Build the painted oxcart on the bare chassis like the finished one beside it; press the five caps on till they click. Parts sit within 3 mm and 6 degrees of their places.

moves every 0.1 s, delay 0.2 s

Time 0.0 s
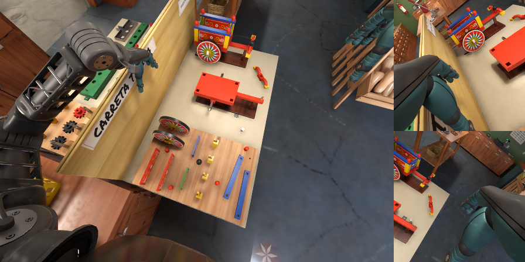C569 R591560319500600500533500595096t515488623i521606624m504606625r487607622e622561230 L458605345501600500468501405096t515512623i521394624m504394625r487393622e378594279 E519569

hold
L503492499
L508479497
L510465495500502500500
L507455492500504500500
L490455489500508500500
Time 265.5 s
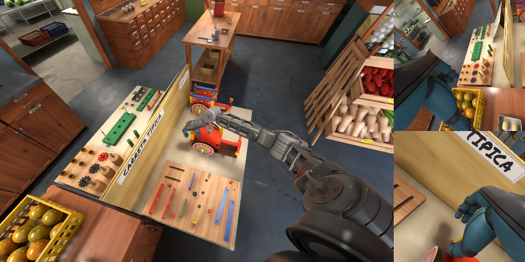C555 R496684370501600499401501514047t515516624i524578625m506577625r490540566e588621316 L387564202500600501533501406096t515512623i521394624m504394625r487393622e417577118 E452555

R502508439500477500500
R502508439500475500500
R502508439499474500500
R503508439499474500500
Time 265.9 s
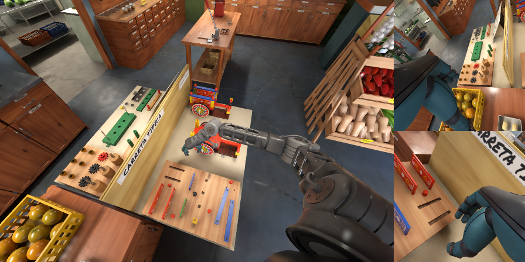C555 R497687344501600500402501480047t515516624i524578625m506577625r490540566e597621312 L387564202500600501533501406096t515512623i521394624m504394625r487393622e418577118 E452555

R502507439499474501500
R502507439500474500500
R502507440500474500500
R502507440499475500500
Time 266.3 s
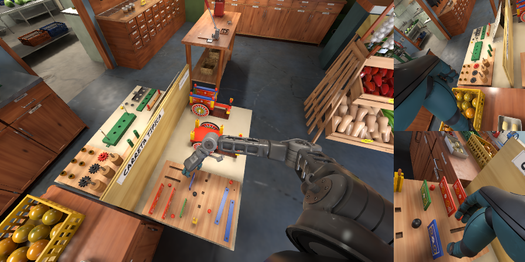C555 R498691314501600500420500440047t515516624i524578625m506577625r490540566e599622309 L387564202500600501533501406096t515512623i521394624m504394625r487393622e417577118 E452555

R502507440499476500500
R502507440500478501500
R502507440500480501500
R502508442500482500500
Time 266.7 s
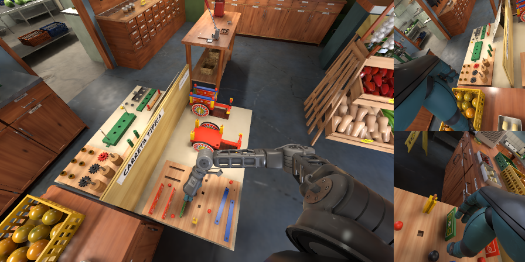C555 R499694291500600500444500417047t515516624i524578625m506577625r490540566e597626307 L387564202500600501533501406096t515512623i521394624m504394625r487393622e418577118 E452555

R501510451499485500500
R501515469499489500500
R501517486500494500500
R500510495
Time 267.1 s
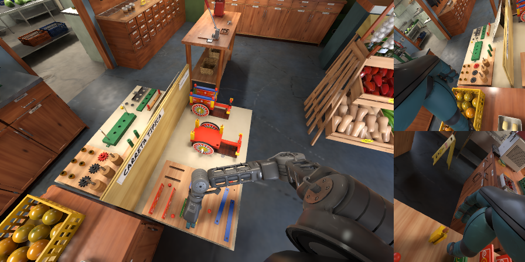C555 R500698268500600499466499406047t515516624i524578625m506577625r490540566e592632303 L387564201500600501533501406096t515512623i521394624m504394625r487393622e418577118 E452555

hold
hold
R501507501t500504500i500497500m500497500
R502515501t500505500i500495500m500495500
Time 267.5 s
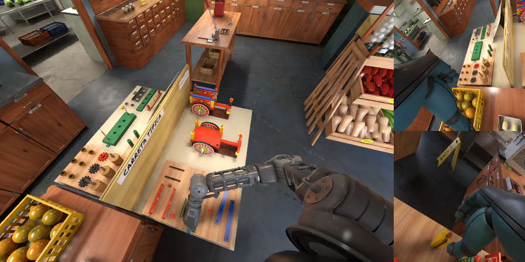C555 R500702265500600500469500405047t515516624i524578625m506577625r490540566e590634301 L387564202500600501533501406096t515512623i521394624m504394625r487393622e418577118 E452555

R502520500t500505500
R501521500t500504500i500495500m500495500
R500519500t500504500i500496500m500495500
R500514500t500504500i500496500m500495500
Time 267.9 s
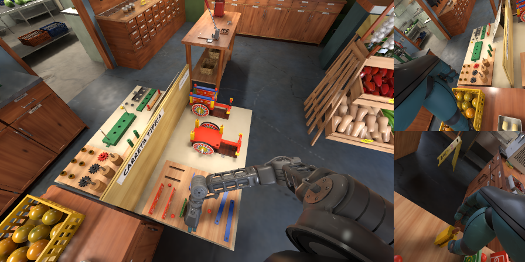C555 R501708266500600500469500405038t515521624i524574625m506573625r490540566e589635300 L387564202500600501533501406096t515512623i521394624m504394625r487393622e418577118 E452555

R500508500t500504500i500496500m500495500
R500504500t500504500i500496500m500495500
Rt500504500i500496500m500495500
R499501500t500505500i500496500m500495500
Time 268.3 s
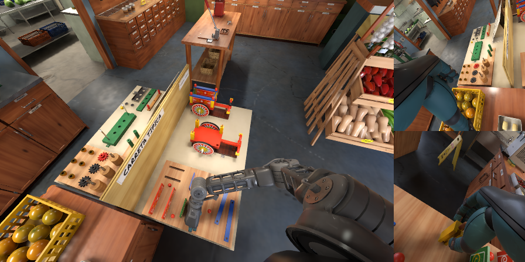C555 R501714266500600500469500405026t515526624i524568625m506566625r490540566e588636298 L387564202500600501533501406096t515512623i521394624m504394625r487393622e418577118 E452555

Rt500505500i500496500m500495500
R500500500t500502500i500496500m499500500
Rt500499500i500495500
Ri500497500m500501499
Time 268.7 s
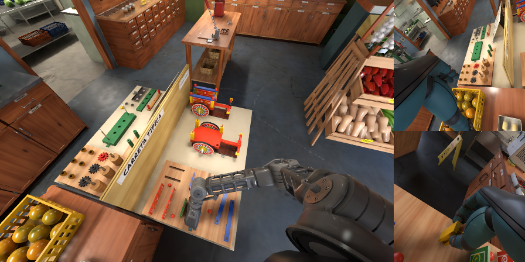C555 R500714266500600500469500405019t515529625i524564625m506562626r490540566e588636298 L387564202500600501533501406096t515512623i521394624m504394625r487393622e418577118 E452555

Rt501514497i499496499m500493498r500500499
Rt502527491i498492496m500488495r500500497
Rt504534486i498487494m499485493
Rt503531487i498486494m499485493r500500497
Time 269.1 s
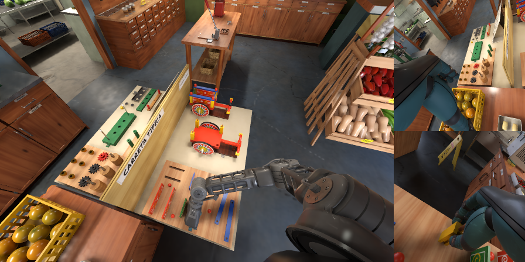C555 R501714266500600500469500405016t515531625i523562625m506562625r490540565e588636298 L387564202500600501533501406096t515512623i521394624m504394625r487393622e418577118 E452555

Ri498485495m499484493r500500497
Rm500484493
Rr500500497
R500497500
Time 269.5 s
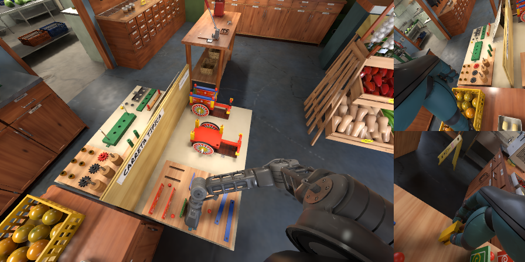C555 R501714266500600500469500405015t516532624i523562625m505562625r490540561e588636298 L387564202500600501533501406096t515512623i521394624m504394625r487393622e418577118 E452555

R500486500r500501497
R501475503
R506472518
R512474535r500501498
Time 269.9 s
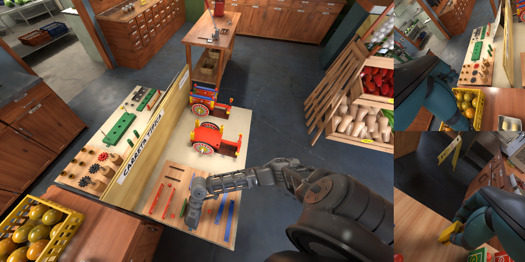C555 R501708266500600500469500405015t516532624i523562625m506562625r490541558e589635300 L387564201500600501533501406096t515512623i521394624m504394625r487393622e418577118 E452555

R516480547
R518486552
R519489554500499499500
R519489555
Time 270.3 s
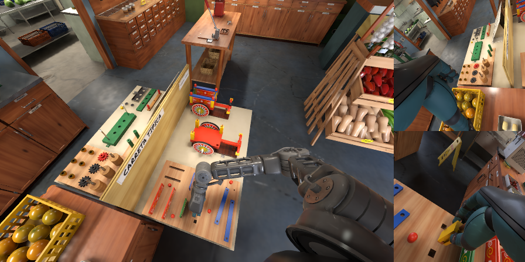C555 R507699284500600500469500405015t516532624i523562625m506562625r490542556e596626308 L387564202500600501533501406096t515512623i521394624m504394625r487393622e417577118 E452555

R518489555
R518489555
R518489554
R519489554
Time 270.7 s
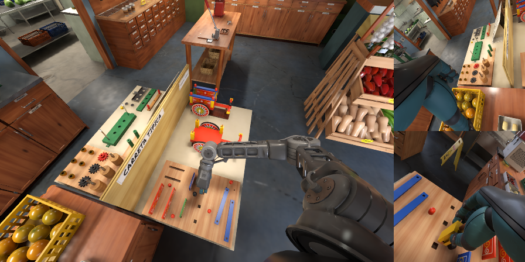C555 R514695305500600500470500405015t516532624i523562625m506562625r490542556e599619313 L387564202500600501533501406096t515512623i521394624m504394625r487393622e418577118 E452555

R519490554
R518490555
R518489555
R519489554
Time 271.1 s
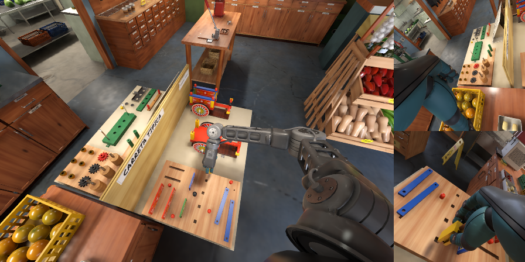C555 R523690332500600500470500405015t516532624i523562625m506562625r490542556e600612318 L387564202500600501533501406096t515512623i521394624m504394625r487393622e418577118 E452555

R518489554t502529488r500501500
R518489554
R518490552
R516493547501499499500
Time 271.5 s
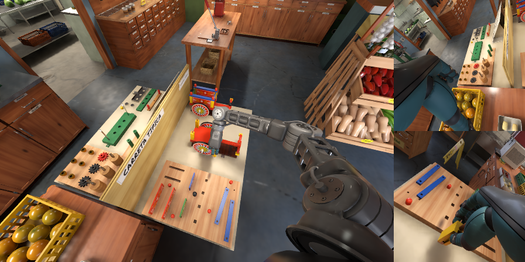C555 R532684356500600499470499405015t515532624i523562625m506562625r490543556e594610322 L387564202500600501533501406096t515512623i521394624m504394625r487393622e418577118 E452555

R510503533
R505512517
R502511506
R501505502
